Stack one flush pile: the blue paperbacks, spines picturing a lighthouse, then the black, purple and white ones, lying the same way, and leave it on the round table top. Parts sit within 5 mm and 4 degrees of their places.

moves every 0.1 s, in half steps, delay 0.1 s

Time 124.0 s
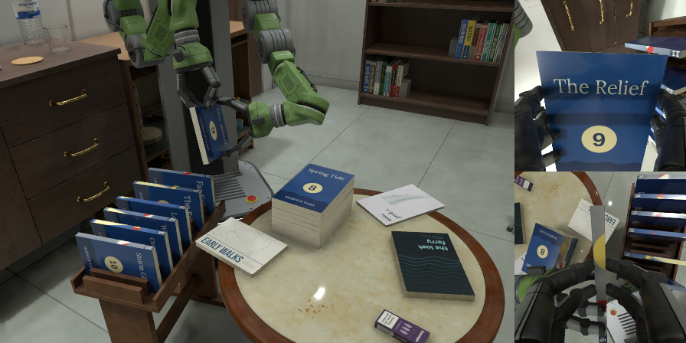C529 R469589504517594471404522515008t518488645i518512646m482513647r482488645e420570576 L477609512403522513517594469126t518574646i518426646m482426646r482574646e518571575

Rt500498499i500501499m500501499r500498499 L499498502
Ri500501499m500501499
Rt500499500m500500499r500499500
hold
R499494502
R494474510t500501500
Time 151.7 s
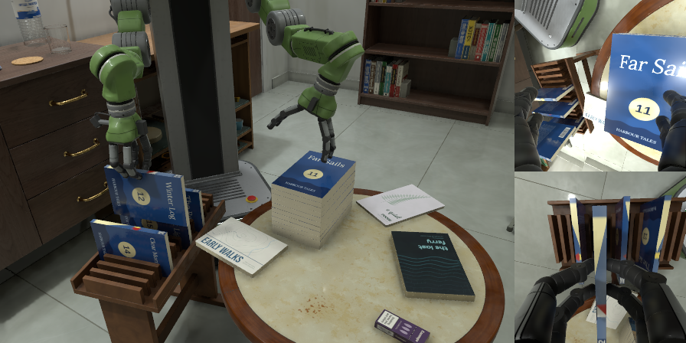C529 R430617473500600499530501595007t518489646i518512646m482512646r482489646e417564550 L529615500459591507578538450126t519583641i518417641m482417641r482582641e526556568

R566438506492464502500 L465480515508498531500
R553456528490450502500 L465478515508496531500e513492493
R543468539489446505500 L465480515508496531500
R537470540488444503500 L464480513508498531500
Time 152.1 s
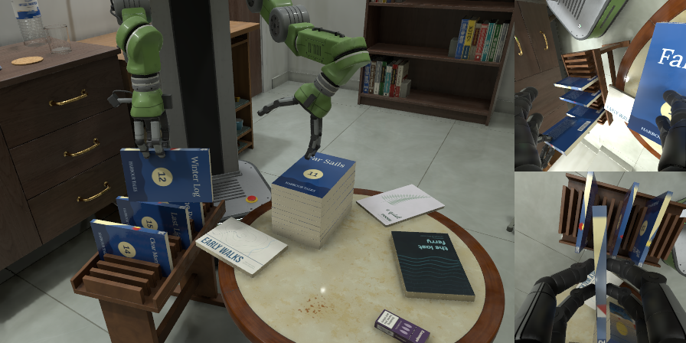C529 R444604476498600491496509600007t518489646i518512646m482512646r482489646e423560554 L519610503437577511566560455126t519583641i518417641m482417641r482582641e528553567

R535474541488444503500 L464482513508498531500
R533476539488444503500 L462484514507498529500
R530478538488444503500 L460484514507496529500
R530476538488444503500 L460484514507496529500
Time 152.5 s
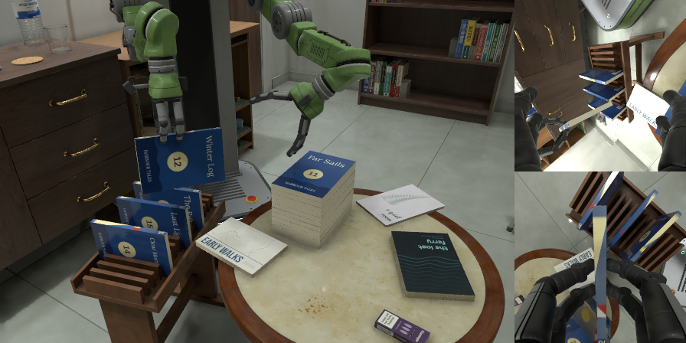C529 R451600483501599483459516590007t518489646i518512646m482512646r482489646e423561561 L512606505423563514553574460126t519583641i518417641m482417641r482582641e529551566

R533476539489446505500 L458486515507498529500
R533476539489446505500 L456488515507498529500
R531476540488444503500 L454492514507496529500
R533476539488444503500 L454496514507496527500
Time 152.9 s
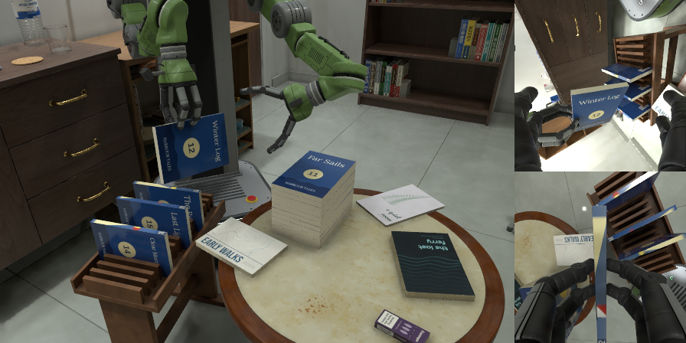C529 R459594493508596475422522558007t518489646i518512646m482512646r482489646e421562572 L501603508410541515534588466126t519583641i518417641m482417641r482582641e529551566

R535474541488446503500 L456498513506498523500
R536474542490448502500 L459500510505498521500
R533474539492456502500 L465502509504498517500
R527478532494466501500 L471504507503498512500e490516502
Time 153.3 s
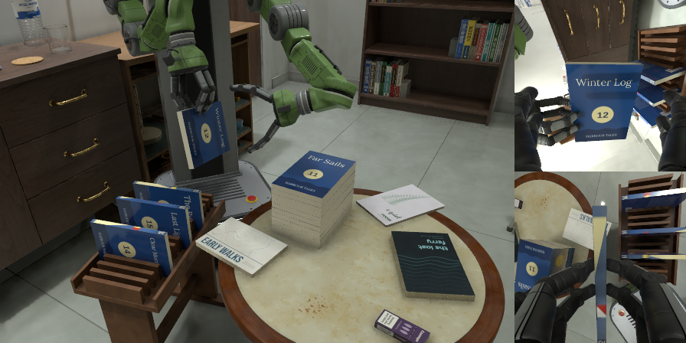C529 R467589501515595471405522523007t518489646i518512646m482512646r482489646e419562578 L492603510404525515520593470126t519583641i518417641m482417641r482582641e527553566

R516486521496482501500e496492509 L483502504e493516504
L495500503500500502500
hold
hold
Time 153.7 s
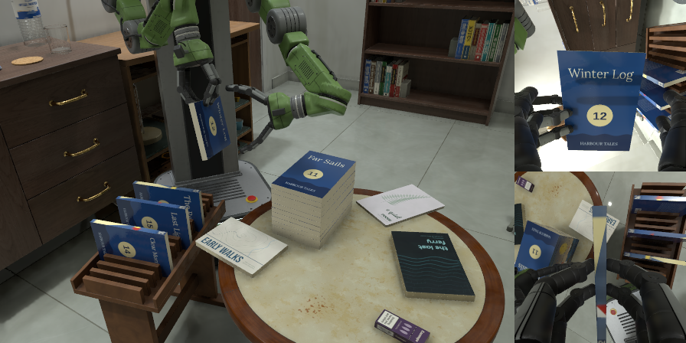C529 R469587504517594471404522515007t518489646i518512646m482512646r482489646e418560579 L490603511404523515518594471126t519583641i518417641m482417641r482582641e526555567

hold
L499498502
L486502503
L467508507
L453510508
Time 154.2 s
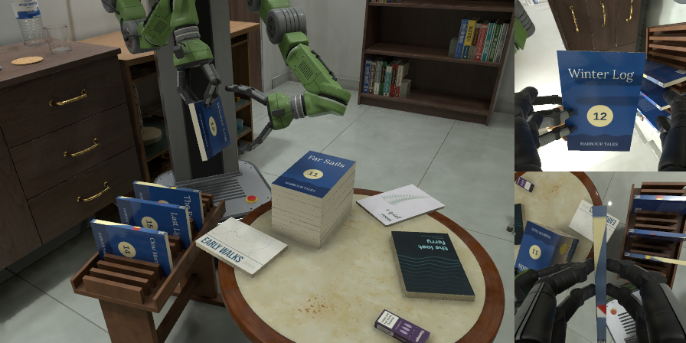C529 R469588504517594471404522515007t518489646i518512646m482512646r482489646e418561579 L488604511404523515518594471126t519583641i518417641m482417641r482582641e524556568

L451510509498500500500
R500498502500498498500 L459510509
R500498502 L469508506
R498498500500500500500 L479504505t500495503i500505503m500506503r500495503
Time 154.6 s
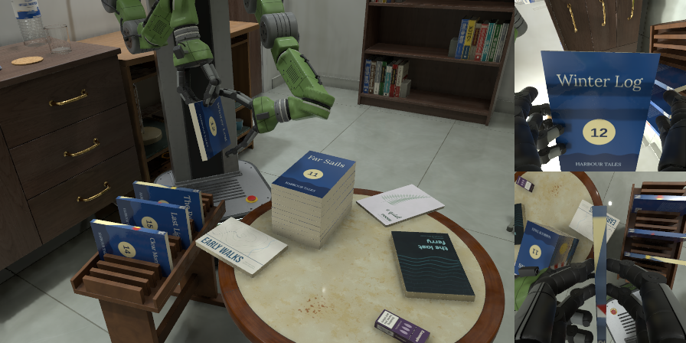C529 R469588504518594471404523514007t518489646i518512646m482512646r482489646e418561579 L478606512404523515518594470126t519583641i518417641m482417641r482582641e519560571

Lt500489506i500511505m500512505r500490505
Lt500489505i500511505m500512505r500489505
Lt500491503i500510503m500509503r500490503
Lt500499500i500503502m500512505r500496502
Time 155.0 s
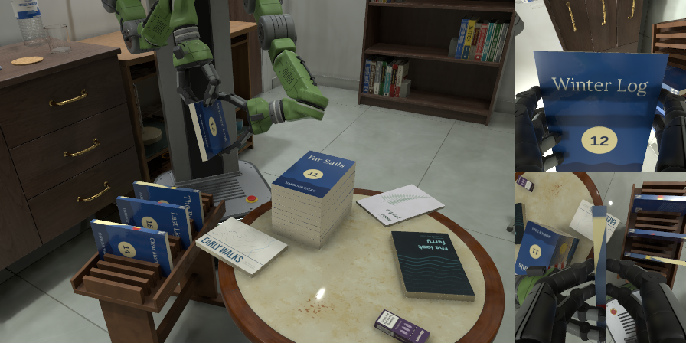C529 R469588503518594471404523514007t518489646i518512646m482512646r482489646e418561579 L476607513404523515518594470126t519576645i518423644m482424645r482576645e519560571

Lt500491503i500519506m500529507r500480506
Lt500480505i500536507m500545506r500464507
Lt500475506i500540507m500548505r500457507
Rt500512495i501482492m501482492r501517493 Lt500475506i500538506r500457507
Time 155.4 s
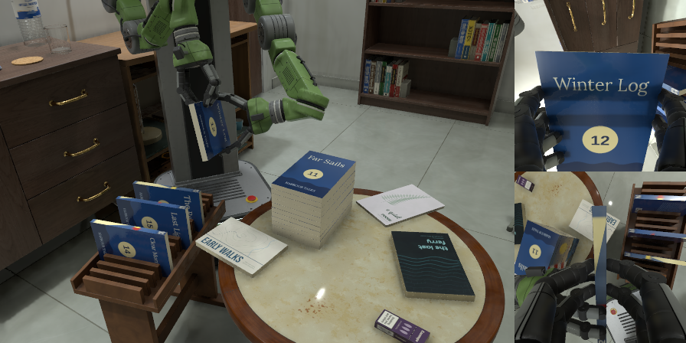C529 R469588503518594471404523514008t518488647i518513646m482513646r482488646e418561579 L476607513404522515517594470126t519575645i518427646m482427646r482576645e519560571

Rt500501500i500499500m500499500r500501500 Lt500475506i500537506m500546505
Rt500499500i500501500m500501500r500499500
Rt500499500i500501500m500501500r500499500
Rt500498499i500501499m500501499r500499499
Rt500498499i500502499m500501499r500498499
Rt500497499i500503499m500503499r500497499
Rt500498500
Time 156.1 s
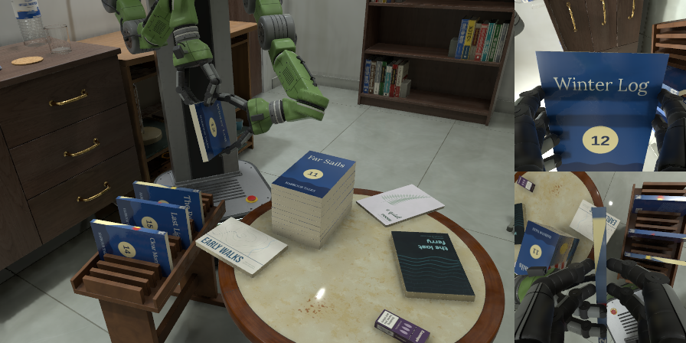C529 R469587503518594471404523514015t518485646i518516646m482516646r482486646e418561579 L476607513404522515517594471126t519576645i518427646m482427646r482576645e519560571

Rt500498500i500501500
Ri500500501r500499501
R498486507r500499501
R493462514t500499501r500499501
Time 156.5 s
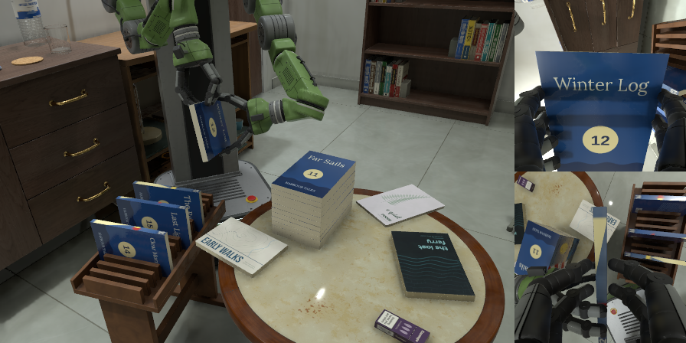C529 R469587504518594471404523514019t518483646i518518646m482518646r482483646e418561579 L476607513404523515518594471126t519576645i518427646m482427646r482576645e519560571

R484464519500504500500t500499500 L508496500
R469494516502512500500t500506498i500491497m500491497r500509497 L522492496500502498500
R460526512506526499500t500502500i500498500m500499500r500502500 L540490494498502490500
R456550507510540498500t500504499i500493498m500494499r500507498 L553488490495502481500
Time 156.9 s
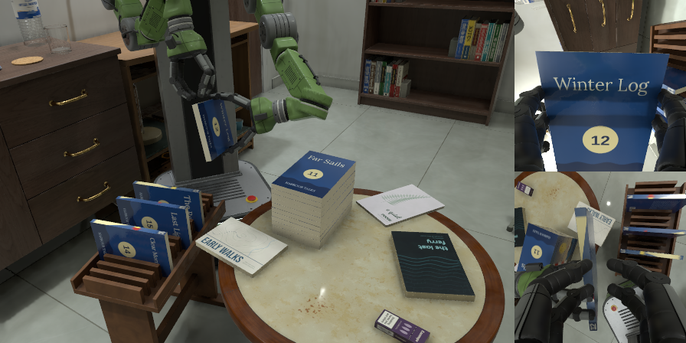C529 R464584507517594471405523521013t518485645i518514645m482515645r482486645e417559582 L480606512404524515519594470126t519576645i518427646m482427646r482576645e520559570

R458560505512548497500t500511496i500483493m500484494r500517493 L563486490493504471500t500474506i500536506m500545505r500456507
R460558504512550497500t500499501i500502501m500501501r500498501 L571486486488504462500
R460556506512552497500r500493503 L573492485487504458500
R462552506512552497500 L570496484489506455500
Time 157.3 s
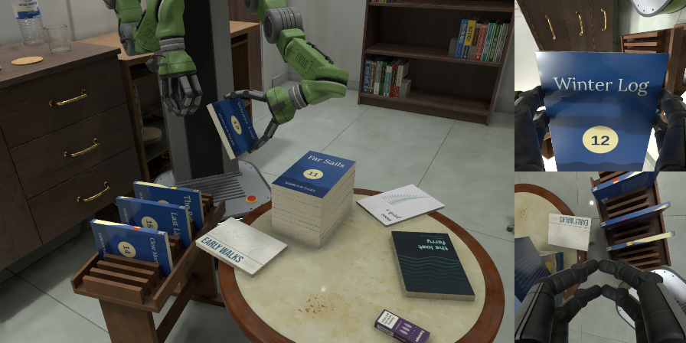C529 R455596507509596475420522555002t518489645i518508644m482509644r482492644e414563585 L495605509413547515540585464126t519575645i518427646m482427646r482576645e523555570

R464550505510552498500 L566498485489506455500
R464550505510552498500 L564500484489506455500
R464550505512552497500 L562506484488506454500
R464550503512552497500 L561508482486506454500
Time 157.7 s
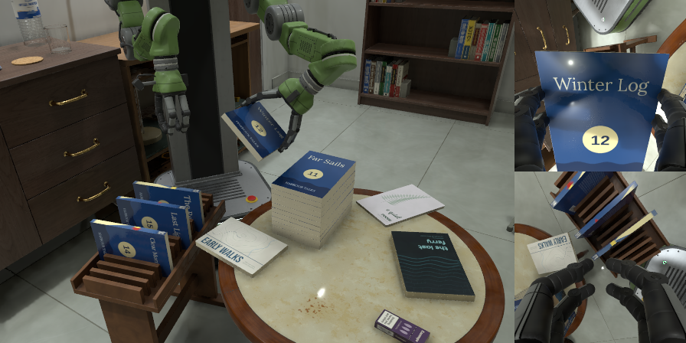C529 R447608508503598481449518584014t518485647i518515646m482515646r482485647e413567587 L510606506434574513563564457126t519575645i518427646m482427646r482576645e524553570

R464550503512552497500 L560512483486504454500
R464552505512552497500 L560514483488504454500
R462554506511552495500 L561518482488506454500
R460556504509550496500 L563520480487506456500
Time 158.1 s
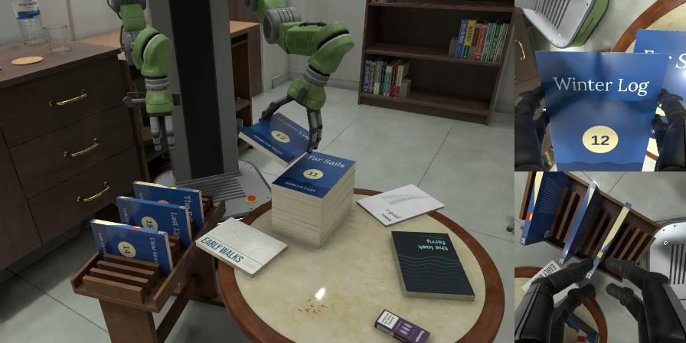C529 R438621509500600491491509599014t518485647i518515647m482515646r482485647e413571587 L526611501468594507580531449126t519575645i518427646m482427646r482575645e522556570

R462560504510550498500 L563524480487504458500
R466564505510548498500 L563528480490504459500
R474566505508540498500 L556530484492504467500t500473506i500535506m500544505
R484562502506526499500 L543534489493504479500
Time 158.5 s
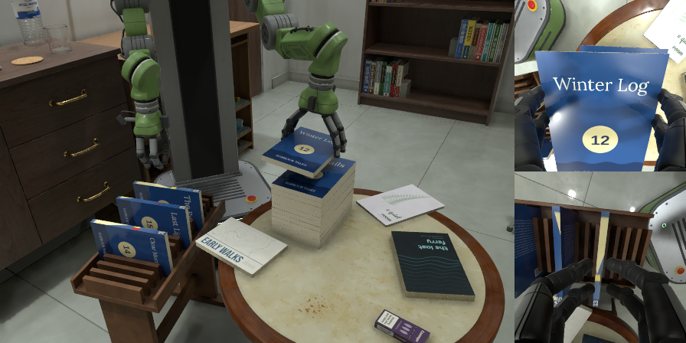C529 R430636510500600499526501596014t518485647i518515647m482515646r482485647e413575586 L541617496495600502584505445126t519575645i518427646m482427646r482575645e521560569

R492544502502512500500 L525528494
R497518503 L510512498497500497500
R499502502
L499498502
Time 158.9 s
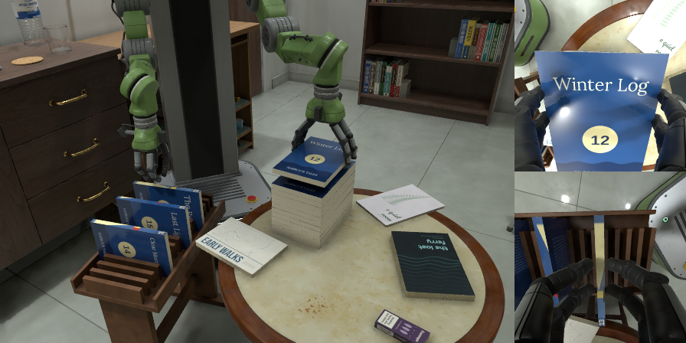C529 R429642510500600500531500595014t518485647i518515647m482515646r482485647e413576586 L545621495499600500583500445126t519575645i518426646m482427646r482575645e522561569

R500498502500500500500
hold
R500500500
R500510500 L498504500r500455507
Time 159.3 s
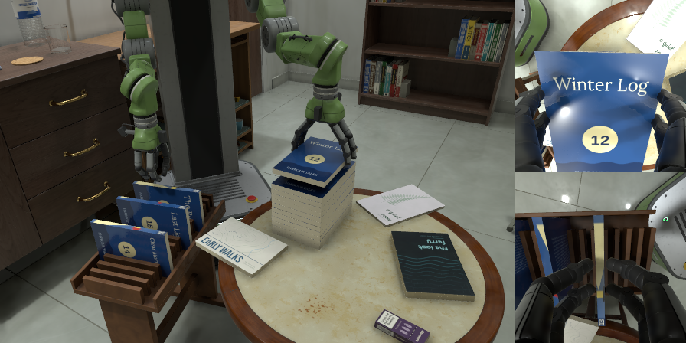C529 R429642510500600500531500595014t518485647i518515647m482515646r482485647e413576586 L545621495500600500583500445126t519575645i518426646m482427646r482575645e522561569

R504528499 L498518500498502500500
R506538499 L498524500
R506536500 L498522500
R504526501 L498518500
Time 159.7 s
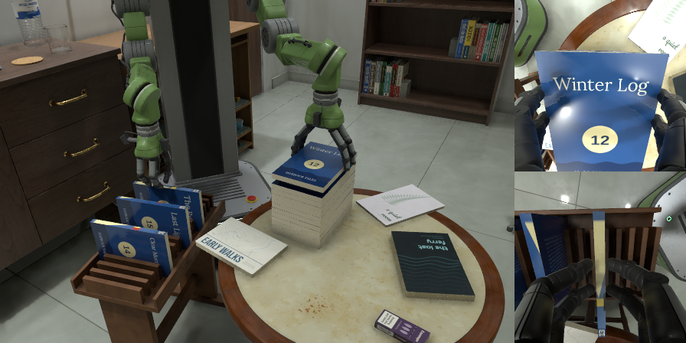C529 R430648510500600500531500595014t518485647i518515647m482515646r482485647e413577584 L544626495500600499583500444126t519575645i518426646m482427646r482575645e521562569

R502518501 L498510500
R502510500t500505500i500495500m500496501r500505500 L499506502t500486504i500517505m500522505r500478506
Lt500501500i500500501m500500501r500500501
Rt500506500i500495500m500495500r500506500 Li500499500m500499500r500501500
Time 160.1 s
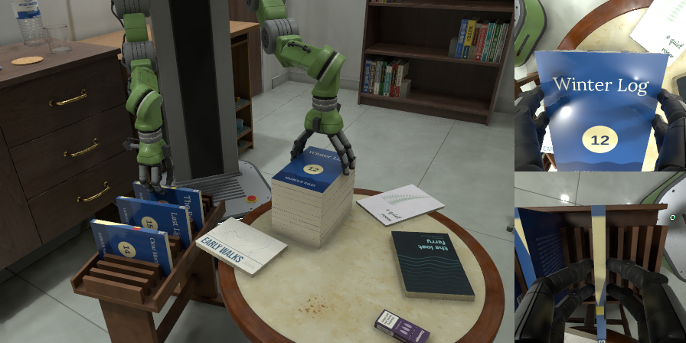C529 R431652510500600500531500595012t518486647i518514647m482514647r482486647e413577584 L544629495500600499583500444126t519575645i518426645m482426645r482576645e521563569

Rt500505498i500492497m500492497r500508497 Lt500502500i500499500m500499500r500501500
Rt500514492i500479489m500479489r500521489 Li500499500m500499500r500501499
Rt500522487i500467480m500468480r500532480 Lt500502499i500498500m500499500r500502499
Rt500524486i500465479m500466479r500534479 Lt500506496i500493496m500493496r500507496
Ri500466480r500533480 Lm500493496r500506497
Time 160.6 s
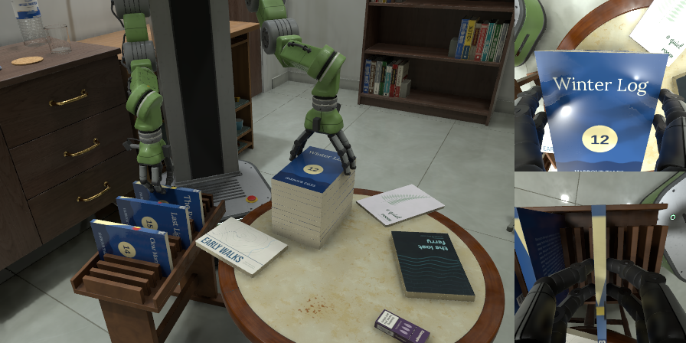C529 R431652510500600500531500595008t518488646i518512646m482512646r482488646e413577584 L544628495500600499583500444126t519578645i518422645m482423645r482578644e521563569

Li500496497m500495497r500504498
Lt500501499r500500499
Lt500499500
hold
